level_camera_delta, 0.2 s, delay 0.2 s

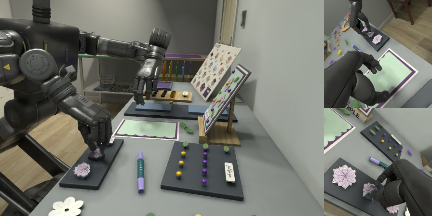R -153 279 517, 4 100 -1, 99 -4 -10, 0, tips 14 37 123, 16 60 125, 7 44 71, -10 41 63, -22 40 57. L -56 233 782, 0 100 0, 34 0 94, 49, tips 15 -15 125, 24 -79 125, 6 -79 126, -10 -40 66, -22 -39 59. Base. Camera 325, 1 32 95, 100 -3 0

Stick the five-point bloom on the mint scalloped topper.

R497509500500500502523t502483501i499511500m499500502r500500502l500500501 L500500500500500500499t500500500i500500500m500501499r500500500l500500500 B500500500
